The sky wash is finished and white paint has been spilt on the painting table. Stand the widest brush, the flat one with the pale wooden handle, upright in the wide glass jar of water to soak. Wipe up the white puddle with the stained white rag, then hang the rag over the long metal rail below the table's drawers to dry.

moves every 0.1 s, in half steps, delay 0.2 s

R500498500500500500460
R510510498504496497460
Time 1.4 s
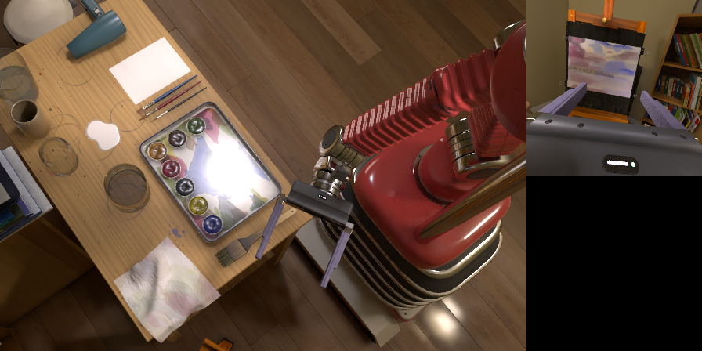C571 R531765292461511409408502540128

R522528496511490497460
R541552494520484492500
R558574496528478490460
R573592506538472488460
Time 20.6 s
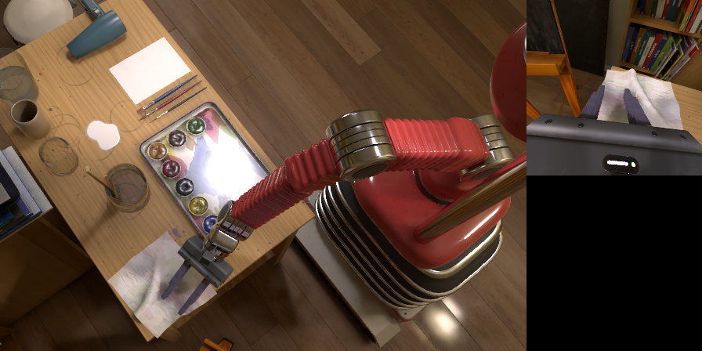C571 R467844284446557438424500566045

hold
R501500503502500501490
R501500503502500501490
R500500500501500498490
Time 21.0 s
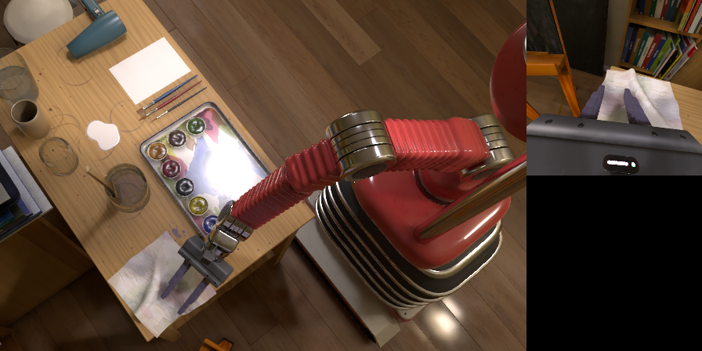C571 R466844284446557438425500566046

R500500500
R499500502500500500490
R499500502502500501490
R502500501502500501490
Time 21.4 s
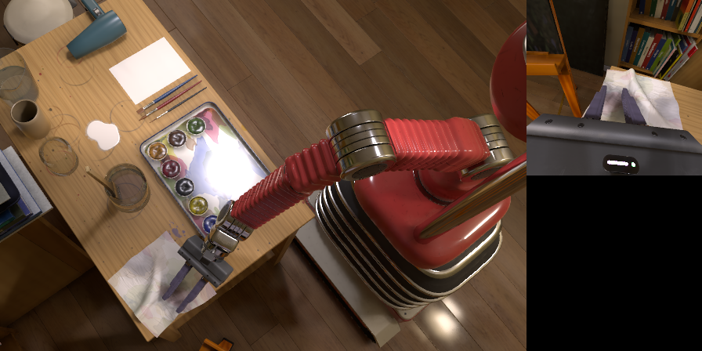C571 R466844284446557438425500566036

R502500501500500500490
R500500500501500498490
R500500500501500498490
R500500500502500501490
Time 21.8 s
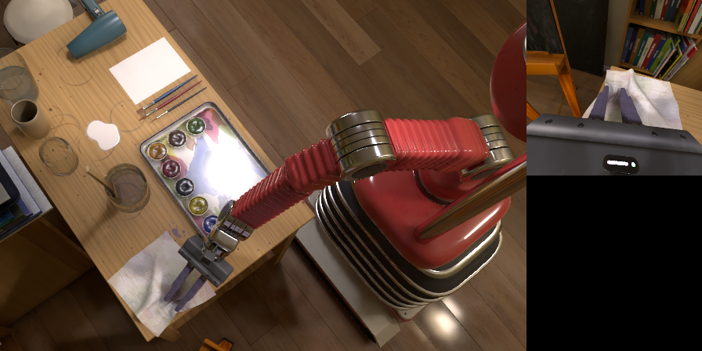C571 R466844284446557438424500566026

R499500502502500501490
R502500501500500500492
R500500500500500500492
R500500500501500498492
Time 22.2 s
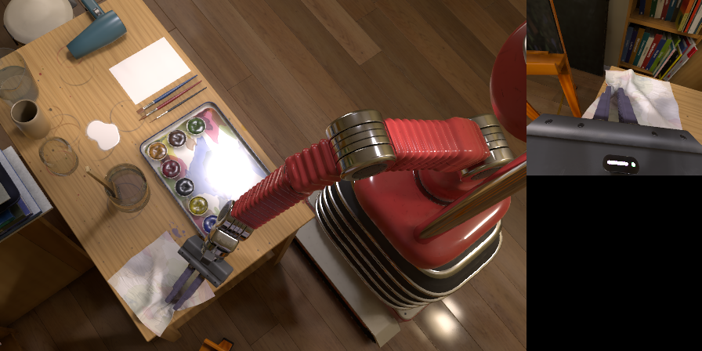C571 R466844284446557438424500565016

hold
R500500500502500501495
hold
R502500501500500500495
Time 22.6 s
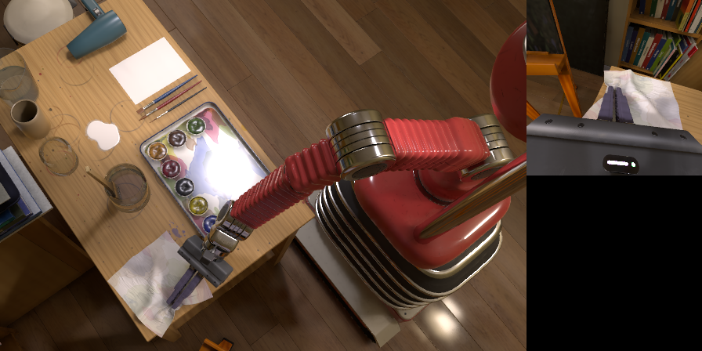C571 R466844284446557438424500565002

hold
hold
R502478505
R504452513
